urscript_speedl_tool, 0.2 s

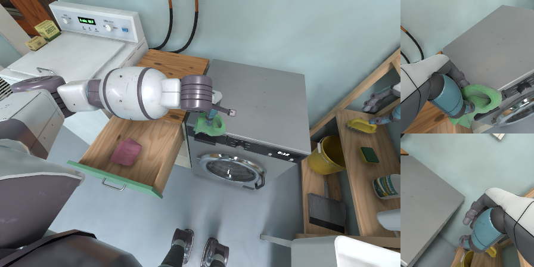R 583 412 332, 1 99 17, 12 -17 98, 27, tips 21 34 153, 30 82 154, 6 82 154. L 44 511 391, 0 100 -2, -30 -2 -96, 11, tips 20 -35 154, 30 -68 155, 6 -66 154. Base. Head 17 58. Camera 1493, 0 85 52, 100 0 0

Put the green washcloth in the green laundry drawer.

speedl(in_tool([0.000, 0.000, 0.000, 0.00, 0.00, 0.00]), a=5) # right
rq_move(198) # right
set_thumb([0.000, 0.000, 0.000]) # right
set_index([0.000, 0.000, 0.000]) # right
set_middle([0.000, 0.000, 0.000]) # right
speedl(in_tool([-0.122, 0.017, 0.011, -0.13, -0.01, 0.00]), a=5) # left
rq_move(255) # left
set_thumb([0.000, 0.000, 0.000]) # left
set_index([0.000, 0.000, 0.000]) # left
set_middle([0.000, 0.000, 0.000]) # left
set_base([0.000, 0.000, 0.00])
set_head([0.00, 0.00])
